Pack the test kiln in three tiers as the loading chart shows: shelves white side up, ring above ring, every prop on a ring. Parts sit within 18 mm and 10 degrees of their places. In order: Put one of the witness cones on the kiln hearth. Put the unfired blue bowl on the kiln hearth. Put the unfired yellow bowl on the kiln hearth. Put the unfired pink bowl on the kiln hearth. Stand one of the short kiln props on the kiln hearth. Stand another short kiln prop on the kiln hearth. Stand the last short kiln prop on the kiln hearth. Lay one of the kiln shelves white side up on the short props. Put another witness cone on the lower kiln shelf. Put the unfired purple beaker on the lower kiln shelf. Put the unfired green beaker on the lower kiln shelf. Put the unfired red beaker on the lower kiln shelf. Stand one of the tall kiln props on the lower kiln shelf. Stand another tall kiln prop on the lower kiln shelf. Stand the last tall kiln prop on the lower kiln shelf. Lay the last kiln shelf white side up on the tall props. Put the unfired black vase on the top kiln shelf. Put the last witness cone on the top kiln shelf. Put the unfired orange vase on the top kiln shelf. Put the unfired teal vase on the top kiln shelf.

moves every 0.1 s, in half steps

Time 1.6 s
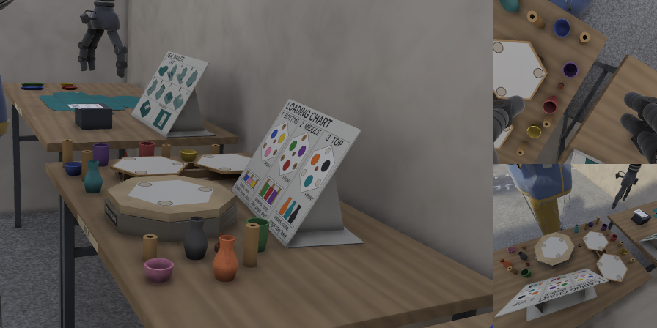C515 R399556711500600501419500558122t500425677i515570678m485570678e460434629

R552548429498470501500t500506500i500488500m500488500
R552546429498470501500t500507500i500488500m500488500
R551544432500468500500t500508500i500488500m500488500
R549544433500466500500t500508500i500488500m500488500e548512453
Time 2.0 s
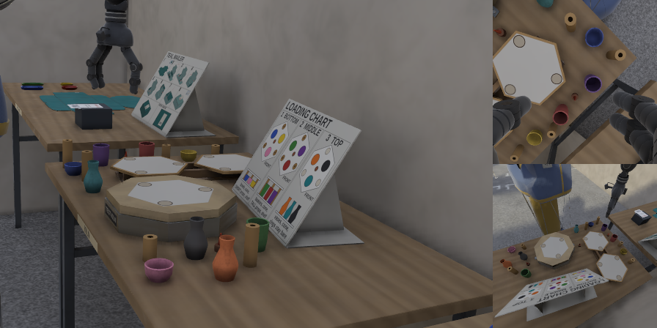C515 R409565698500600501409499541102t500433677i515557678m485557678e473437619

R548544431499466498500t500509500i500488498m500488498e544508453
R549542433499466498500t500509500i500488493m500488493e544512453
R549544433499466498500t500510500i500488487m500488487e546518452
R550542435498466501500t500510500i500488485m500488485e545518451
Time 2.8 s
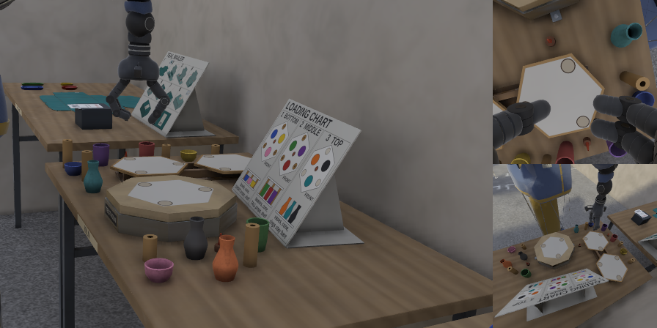C515 R432586668500600500401500489046t500461665i515530660m485530660e491443597

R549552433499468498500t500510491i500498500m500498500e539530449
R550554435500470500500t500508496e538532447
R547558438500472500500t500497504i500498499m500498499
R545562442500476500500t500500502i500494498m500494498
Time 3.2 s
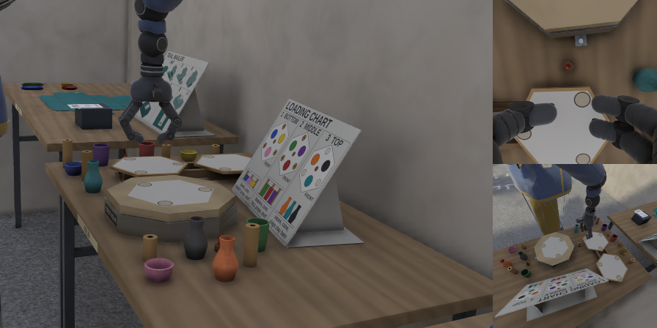C515 R443598654500600500405500468039t500466661i515527660m485527660e499449587

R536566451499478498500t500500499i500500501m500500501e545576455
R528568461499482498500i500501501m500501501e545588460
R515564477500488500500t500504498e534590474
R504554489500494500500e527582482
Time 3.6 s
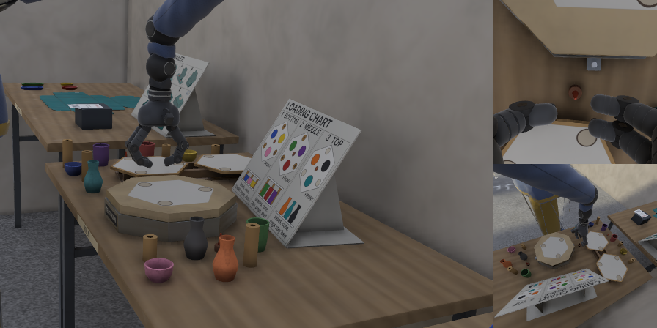C515 R449611648499600500409499458036t500469659i515527660m485527660e507465579

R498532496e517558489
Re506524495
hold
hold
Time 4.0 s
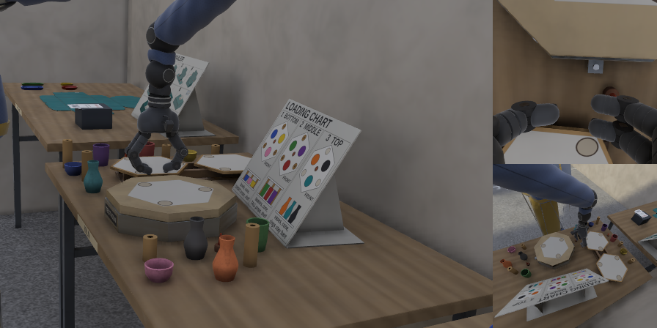C515 R449615647500600500410500457034t500471659i515527660m485527660e509472578

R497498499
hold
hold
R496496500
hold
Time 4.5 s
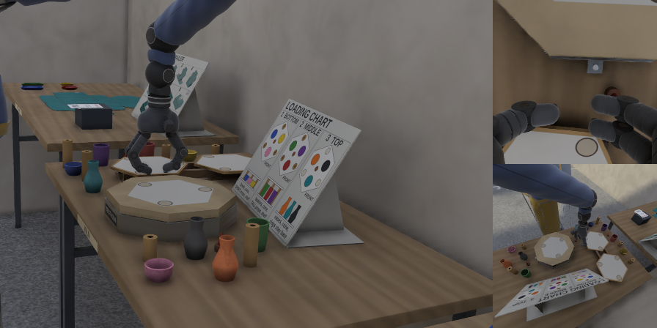C515 R449615647500600500410500457034t500471659i515527660m485527660e509472578

hold
hold
R479486488499496498500
R460478478499492498500
R449484470500490500500
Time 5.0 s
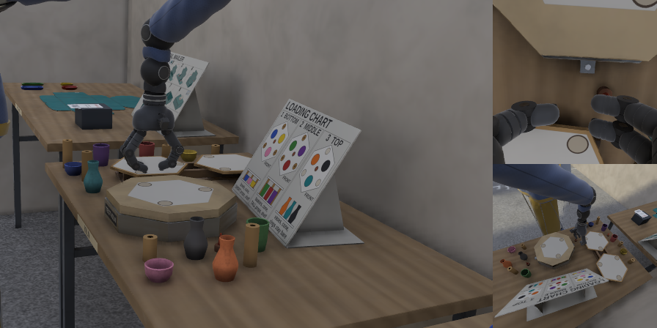C515 R446613646500600500411500455034t500471659i515527660m485527660e508470579

R449498470500490500500
R455510473500492500500
R463514480500494500500e498514514
R479510490
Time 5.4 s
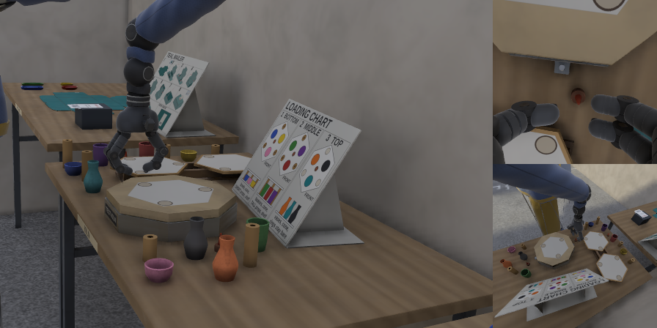C515 R436614639500600500414500449034t500471659i515527660m485527660e508472582

hold
hold
hold
hold
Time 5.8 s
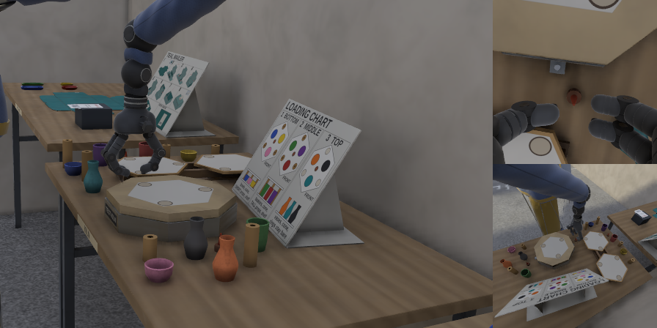C515 R435615639500600500414500449034t500471659i515527660m485527660e508472583

R499516498498506501500
R501534497497512504500
R503542496497514504500
R502538499498510501500
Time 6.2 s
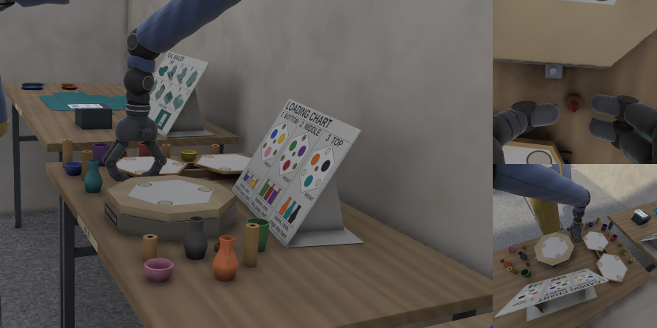C515 R436620639498600499411498454034t500471659i515527660m485527660e509478582

R498528501
R496518500e503512501
R497508499502500499500
hold
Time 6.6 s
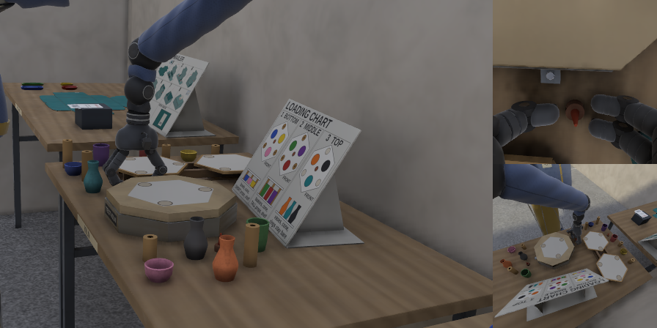C515 R436626639498600499410498456034t500471659i515527660m485527660e509481584

hold
hold
R498500501
R498502501
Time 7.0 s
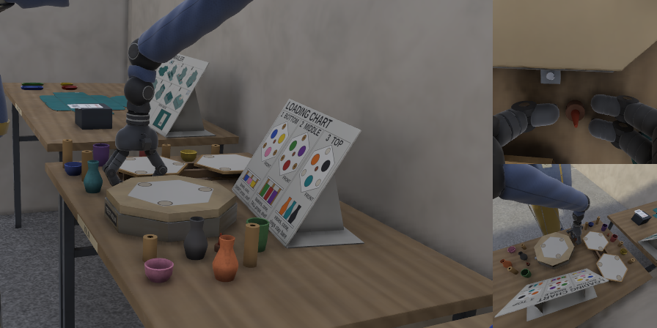C515 R436626639498600499410498456034t500471659i515527660m485527660e509481584

R498504501
R498506501
R497508499
R497508499
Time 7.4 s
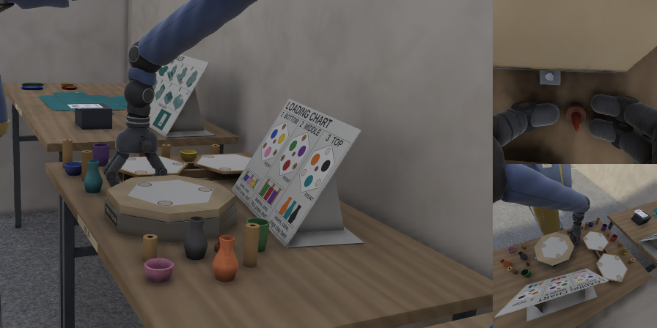C515 R436627639498600499410498456034t500471659i515527660m485527660e509483584

R497508499
R498508501
R498506501
R497496499
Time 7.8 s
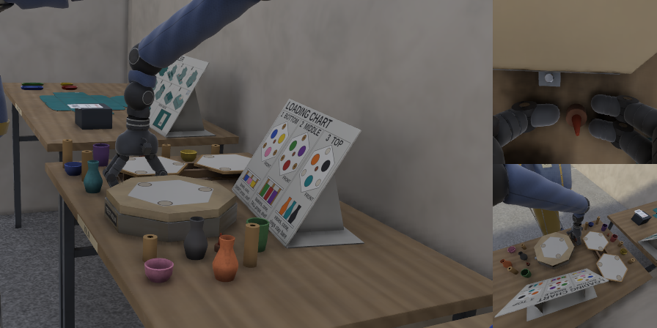C515 R436629639499600499410498456033t500471658i515527660m485527660e509484584

hold
hold
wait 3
Rt500505500i500495500m500495500
hold
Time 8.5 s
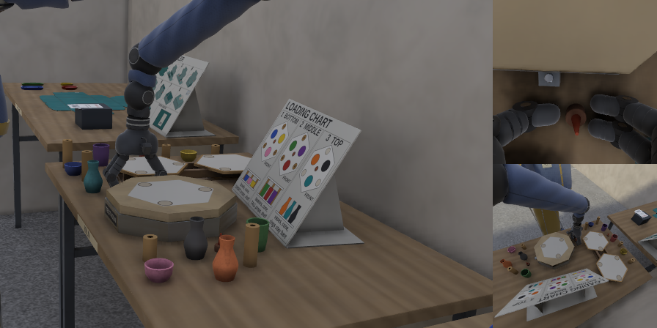C515 R436629639498600499410498456029t500473659i515525660m485525660e509484584

Ri500495500m500495500
Rt500503500i500495500m500495500
Ri500495500m500495500
Rt500503500i500495500m500495500
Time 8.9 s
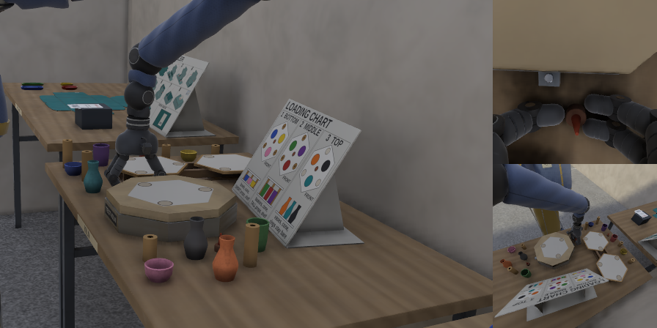C515 R436629639498600499410498456020t500477659i515520660m485520660e509484584

Rt500503500i500495500m500495500
R496500502t500504500i500495500m500495500
Rt500499500i500495500m500500499
Ri500495500m500501499
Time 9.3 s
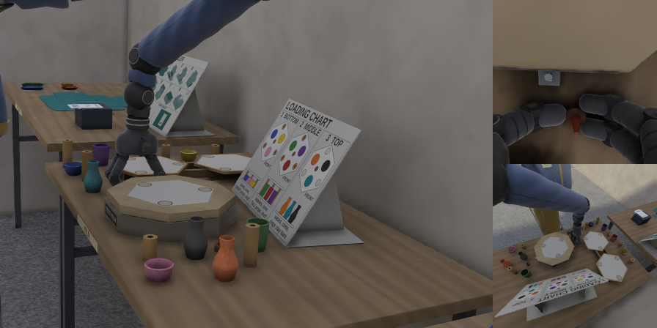C515 R436629639498600499410498456015t500478659i515513660m485518661e509484584

Ri500495500
Ri500498500
Rt500504499i500499499m500497499
Rt500507497i500498497m500495498
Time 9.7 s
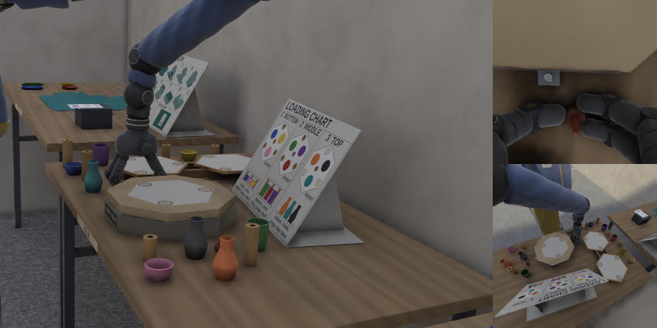C515 R436629639499600499410498456013t500479658i515511660m485518660e509484584

Rt500506498i500497498
R497498499
Rm500495498
Rt500505499i500497499
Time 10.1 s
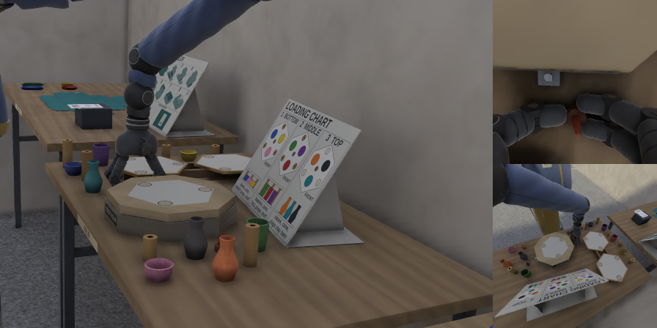C515 R436629639498600499410498456012t500480658i515511660m485518660e509484584

hold
hold
R497468499t500505498i500496498m500494498
R499438498
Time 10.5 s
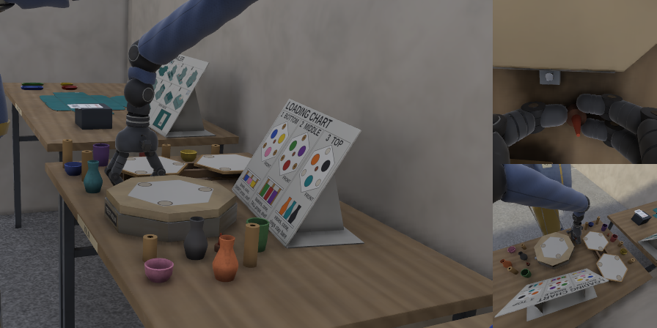C515 R436627639498600499410498456011t500481658i515511660m485518660e509483583

R502410495m500493497e504434464
R506398486501500502500t500506497e502424450
R521404462500502500500i500495498m500492496e510428421
R537420441t500507497i500494498e516444394
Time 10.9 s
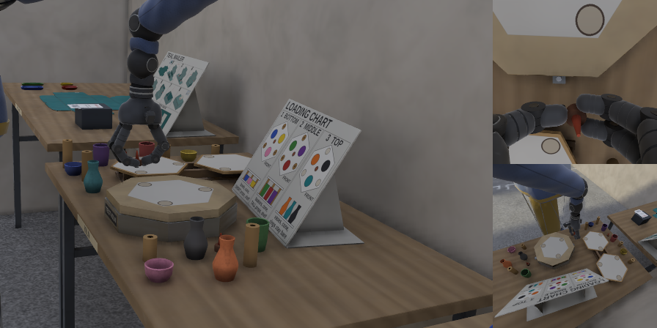C515 R439608635498600500410499457011t500481658i515511660m485518660e510467573

R549438424498502501500m500491496e520460371
R558452415498504501500e518474359
R562468410498504501500e515488351
R562482410e509502352
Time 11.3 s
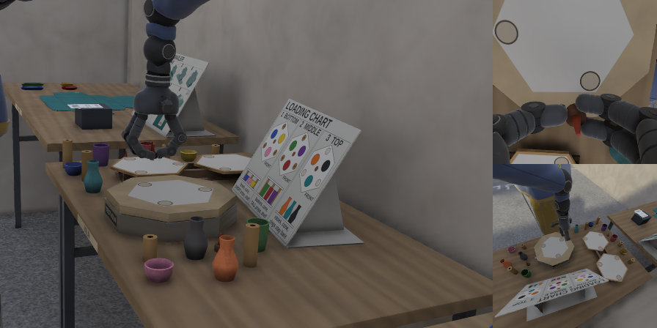C515 R452597615497600500409498459011t500481658i515510660m485518661e513461544

R559498412497502499500e507518358
R556512416499504498500e501532368
R543534434e504564393
R528550457e507574434
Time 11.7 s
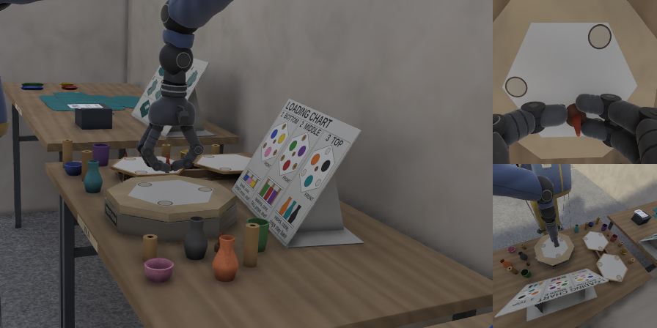C515 R463602599497600500408498461011t500481658i515510660m485518661e514468517

R513554478497500499500e508562471
R503544496e508550494
R496524502e504538496
Re501516493
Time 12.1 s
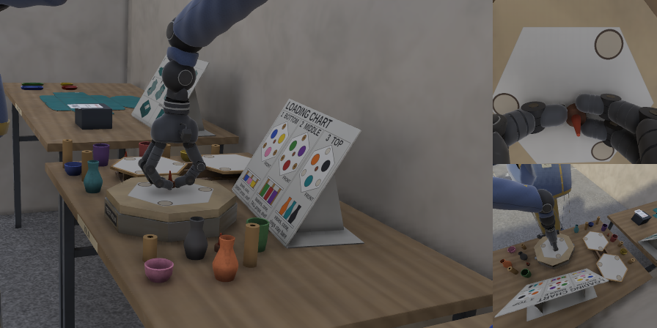C515 R465610598497600499408497461011t500481658i515510660m485518661e515478515

R496498497
hold
hold
R501502502
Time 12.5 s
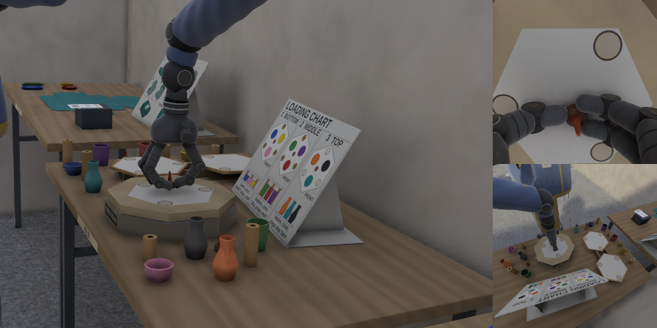C515 R465610598498600499408498461011t500481658i515510660m485518661e515479514

R503506501
R504506498
R504506498
R502506499
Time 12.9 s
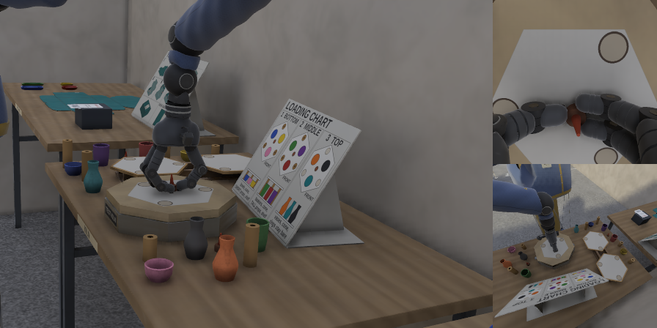C515 R466612598498600499408498461011t500481658i515510660m485518661e516480514

R498506501
R498506501
R497498499
R497496499
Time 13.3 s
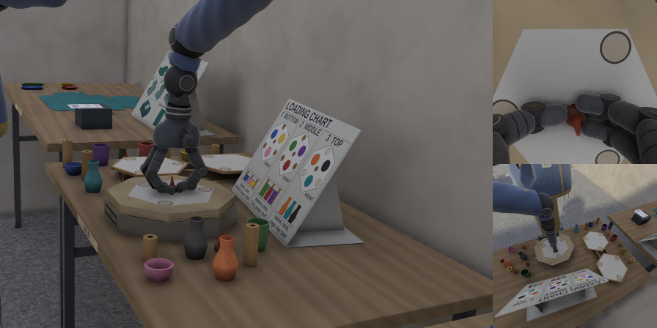C515 R466612598498600499408498461011t500481658i515510660m485518661e516480514

Ri500496498m500490495
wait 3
Rt500506498m500491495
Rt500503499i500498499m500496498
Rt500499500i500501500m500501500
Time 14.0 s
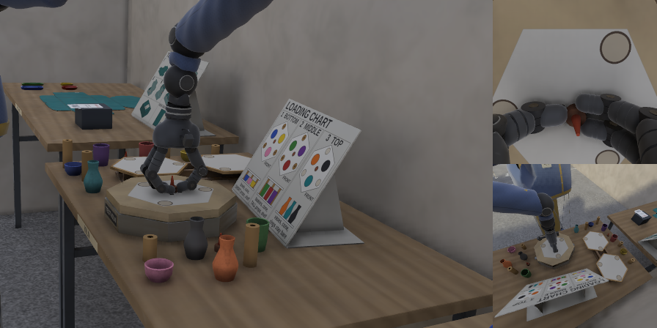C515 R466612598498600499408498461011t500480658i515510660m485518661e516480514

R496494500t500498500i500502500m500502500
R496486500t500497500i500503500m500503500
R498474501t500496500i500504500m500504500
R498462501t500491500i500515499m500509499
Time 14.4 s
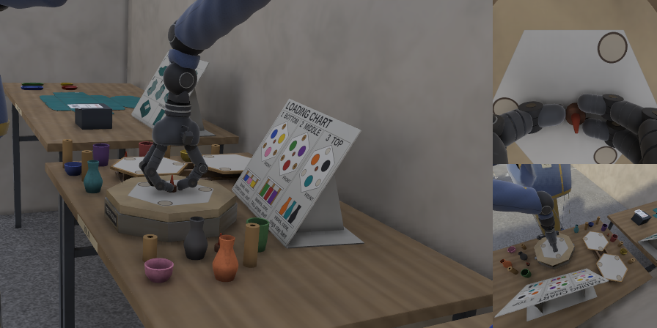C515 R466610598498600499408498461017t500477659i515513660m485521661e515479513

R498452501499500498500t500490500i500517500m500511500
R498448501t500493500i500514500m500508500
R498450501m500504500e493472486
R496468500
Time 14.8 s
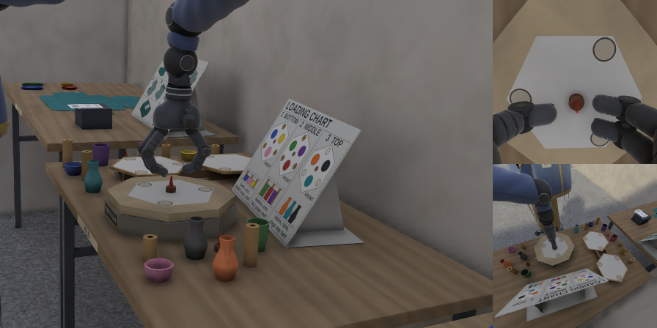C515 R466600597498600499408498461039t500468659i515529660m485530661e514474511

hold
hold
hold
Ri500501500
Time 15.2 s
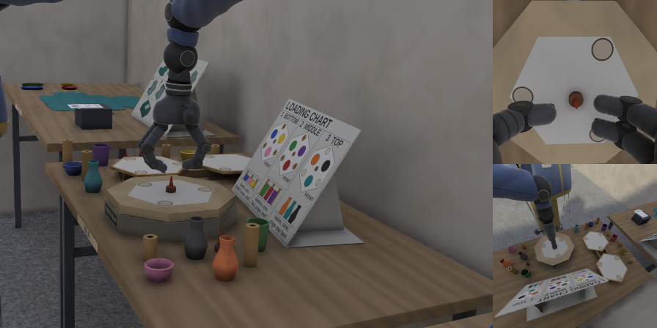C515 R466599598498600499408498461040t500468659i515530660m485531661e514473511

Rt500494507i500507507m500507506
Rt500477517i500526517m500525517
Rt500457519i500546518m500546518
Rt500451511i500550510m500550510
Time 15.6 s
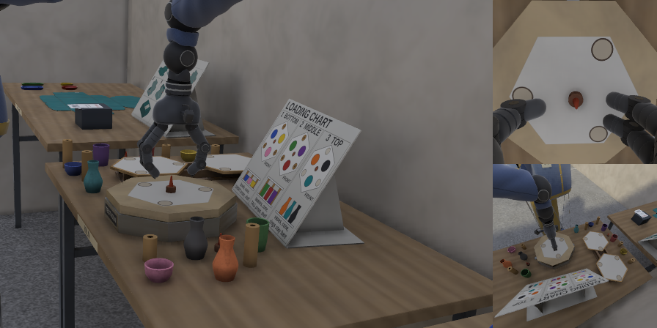C515 R466599598498600499408498461089t500445676i515556677m485556677e514473511

Rt500469502
Rt500482497i500515498m500515498
Rm500504499
hold
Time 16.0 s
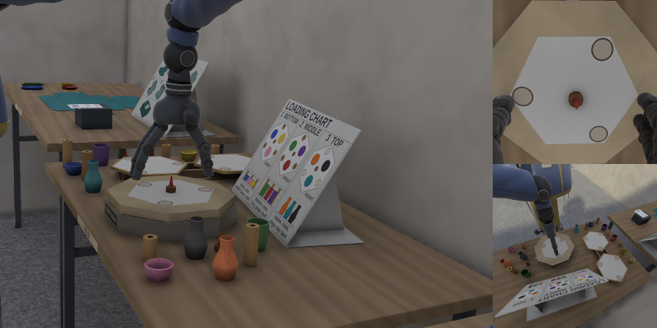C515 R466599598498600499408498461152t500410677i515590678m485590678e514473511

R496494502t500504500i500497500m500497500
R491474509501500497500t500512500i500488500m500489500
R481454521503500496500t500512500m500489500
R463454541t500510499i500490499m500490499
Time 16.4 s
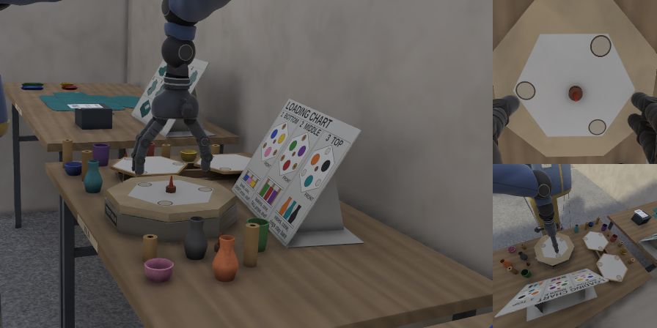C515 R465596599499600500408499461142t500417677i515582679m485582679e514470513

R443468560t500507499i500490499m500490499e503468590
R430488574t500506500i500489500m500489500e503474622
R423502574t500505500i500488500m500488500e499484631
R421510569t500506500i500488500m500488500
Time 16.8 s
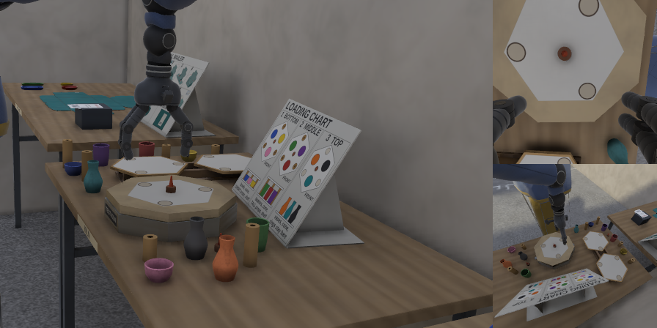C515 R451591614500600500408500461117t500427677i515567678m485567678e514464538

R422512564t500507500i500488500m500488500
R429512556t500508500i500495500m500495500
R440512546t500508500i500495500m500495500
R465506524t500509500
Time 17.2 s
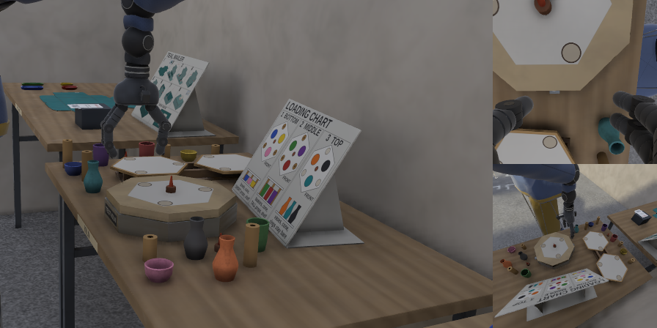C515 R438594624500600500408500461100t500435677i515557678m485558678e512465562

R486502507t500498500i500498500m500498500e497498508
Rt500502500i500494500m500494500e502498490
Rt500503500i500499500m500499500
R497498499t500506500
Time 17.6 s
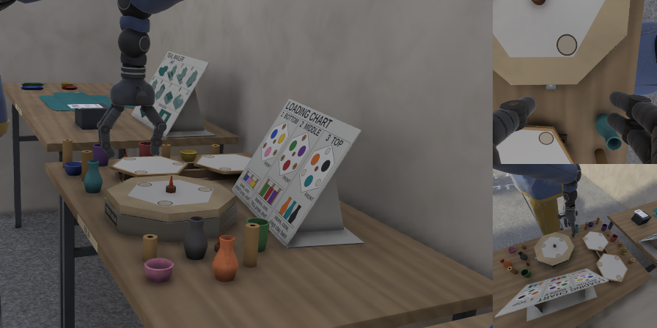C515 R435595626500600500408500461090t500440677i515553678m485553678e511465565

Ri500499500m500498500
R498488501t500501500i500501500m500501500e501494493
R497474499t500501500e502480495
R497458499e502464495
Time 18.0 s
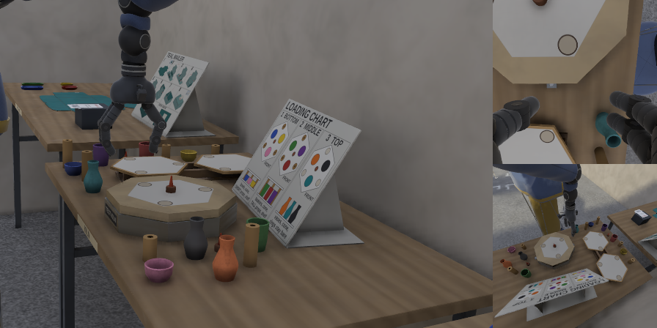C515 R436593627500600500408500461087t500443677i515553678m485553678e511462565

R496448500i500501500e503456492
R498440501e501450488
R497440499e501450488
R497446499e503454492
